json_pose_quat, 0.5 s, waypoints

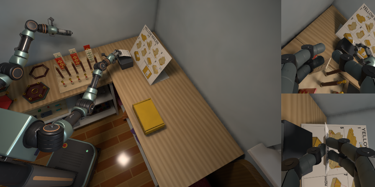R 854 -301 156, 92 -32 -23, 16 -21 96, 0, tips 0 -9 146, 12 4 145, -12 5 145. L 824 63 301, 57 -66 -50, -41 -75 52, 11, tips 0 15 146, 12 -13 147, -12 -13 147. Base. Camera -12 -636 1082, 50 8 -86, 22 -98 4
{"right": {"position": [0.854, -0.301, 0.156], "rotation": [0.480, 0.671, 0.404, 0.395], "gripper": 0.000, "thumb": [0.000, -0.009, 0.146], "index": [0.012, 0.004, 0.145], "middle": [-0.012, 0.005, 0.145]}, "left": {"position": [0.824, 0.063, 0.301], "rotation": [0.342, 0.861, -0.091, 0.365], "gripper": 0.011, "thumb": [0.000, 0.015, 0.146], "index": [0.012, -0.013, 0.147], "middle": [-0.012, -0.013, 0.147]}, "base": [0.000, 0.000, 0.000]}

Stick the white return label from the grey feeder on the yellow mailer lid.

{"right": {"position": [0.855, -0.303, 0.199], "rotation": [0.479, 0.672, 0.405, 0.394], "thumb": [0.000, 0.001, 0.142], "index": [0.012, 0.000, 0.143], "middle": [-0.012, 0.001, 0.143]}, "left": {"position": [0.825, 0.063, 0.300], "middle": [-0.012, -0.013, 0.146]}}
